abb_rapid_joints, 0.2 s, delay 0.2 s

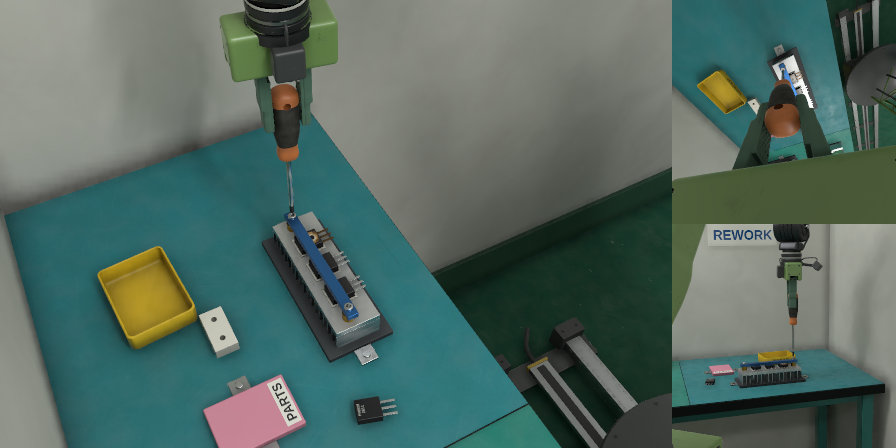R joints 4 29 106 0 45 -121, 789 -55 231, 0 0 -100, -89 -45 0, 31. Torso joints 599. Base. Camera 625 533 769, 12 -64 -76, -99 -17 -1
MoveAbsJ [4.3,28.6,106.1,0.2,45.3,-121.1], vmax, fine, tool0;
g_MoveTo 30.8;
Set_torso [598.7];
Set_base [0.0,0.0,0.0];

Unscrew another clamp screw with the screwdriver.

MoveAbsJ [4.2,28.8,105.8,0.1,45.4,-83.5], vmax, fine, tool0;
g_MoveTo 0.0;
